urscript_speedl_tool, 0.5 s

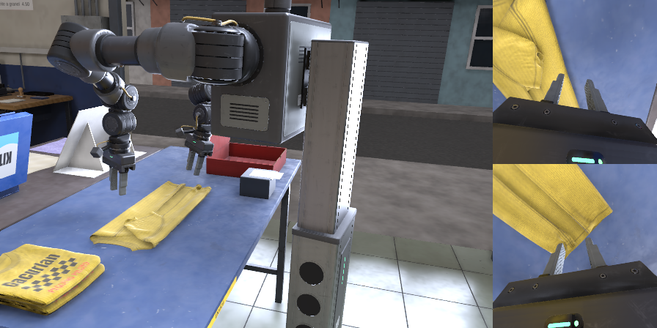R -179 445 1405, -23 97 0, -65 -15 74, 40. L -381 441 1171, -7 100 0, -74 -6 67, 40. Base. Camera 1331, 1 28 96, 100 -4 0

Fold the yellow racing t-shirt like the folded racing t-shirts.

speedl(in_tool([-0.009, -0.028, 0.007, -0.12, 0.10, 0.62]), a=5) # right
rq_move(163) # right
speedl(in_tool([-0.038, 0.038, 0.009, 0.01, 0.02, 0.51]), a=5) # left
rq_move(162) # left
set_base([0.000, 0.000, 0.000])
